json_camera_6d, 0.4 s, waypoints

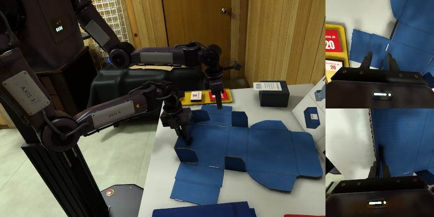R 84 112 851, 34 82 46, 88 -11 -46, 13. L 234 -24 913, 26 82 51, -12 55 -83, 44. Base. Camera 1405, -15 -83 -54
{"right": {"position": [0.084, 0.112, 0.851], "rotation": [0.333, -0.559, 0.759, 0.880, -0.105, -0.464], "gripper": 0.013}, "left": {"position": [0.234, -0.024, 0.913], "rotation": [0.959, -0.155, -0.239, -0.117, 0.552, -0.825], "gripper": 0.044}, "base": [0.000, 0.000, 0.000]}

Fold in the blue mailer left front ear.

{"right": {"position": [0.081, 0.113, 0.850], "rotation": [0.323, -0.562, 0.761, 0.881, -0.115, -0.459], "gripper": 0.002}, "left": {"position": [0.235, -0.024, 0.913], "rotation": [0.959, -0.154, -0.239, -0.117, 0.552, -0.826], "gripper": 0.044}, "base": [0.000, 0.000, 0.000]}
